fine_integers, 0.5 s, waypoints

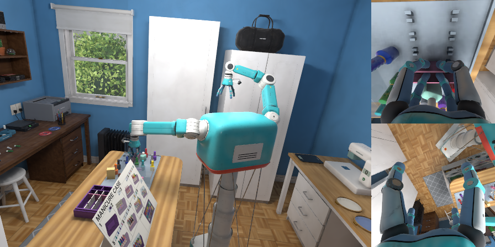R 395 -141 523, 0 0 -100, 0 100 0, 126, tips 0 -73 123, 72 0 123, 0 72 123, -72 0 123. L 475 529 48, -1 1 -100, 94 34 -1, 22, tips 0 17 123, 18 0 123, 0 -18 123, -17 0 123. Base. Camera -978 747 824, 87 -37 -33, -36 -93 8
39474,-14106,52329,5,-31388,-23,12610,0,-7255,12322,7237,0,12328,0,7238,12328,-7237,0,12328,47471,52851,4760,-17997,-25575,-32,2151,0,1731,12271,1757,0,12327,0,-1761,12348,-1697,0,12337,0,0,0

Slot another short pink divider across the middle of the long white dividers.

39484,-14102,52326,4,-31382,-22,12610,0,-7253,12323,7235,0,12329,0,7235,12329,-7235,0,12329,47461,52875,4786,-17994,-25579,-38,536,0,866,12358,878,0,12352,0,-823,12379,-761,0,12368,12,1,1
